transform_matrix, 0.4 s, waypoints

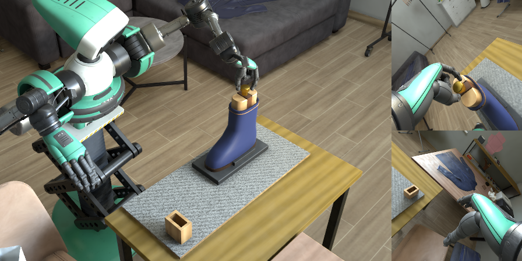R 443 -390 378, 0 0 -100, 100 0 0, 96, tips 15 -12 123, 21 106 124, 4 106 125, -13 107 122, -28 104 102. L 534 297 315, -1 -2 -100, -34 -94 2, 16, tips 4 -25 124, 28 -69 126, 7 -44 69, -10 -41 62, -21 -41 56. Camera 1219 -924 1239, -46 63 -63, 80 59 0
right matrix: 0.000 1.000 0.000 0.443 1.000 0.000 0.000 -0.390 0.000 0.000 -1.000 0.378; gripper: 0.096; thumb: 0.015 -0.012 0.123; index: 0.021 0.106 0.124; middle: 0.004 0.106 0.125; ring: -0.013 0.107 0.122; little: -0.028 0.104 0.102
left matrix: 0.940 -0.342 -0.006 0.534 -0.342 -0.939 -0.023 0.297 0.003 0.024 -1.000 0.315; gripper: 0.016; thumb: 0.004 -0.025 0.124; index: 0.028 -0.069 0.126; middle: 0.007 -0.044 0.069; ring: -0.010 -0.041 0.062; little: -0.021 -0.041 0.056

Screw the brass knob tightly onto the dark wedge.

right matrix: 0.001 1.000 0.000 0.443 1.000 -0.001 0.001 -0.390 0.001 0.000 -1.000 0.378
left matrix: 0.940 -0.342 -0.005 0.534 -0.342 -0.939 -0.023 0.297 0.003 0.024 -1.000 0.315; gripper: 0.001; thumb: 0.018 -0.032 0.122; index: 0.016 -0.062 0.123; middle: 0.006 -0.045 0.069
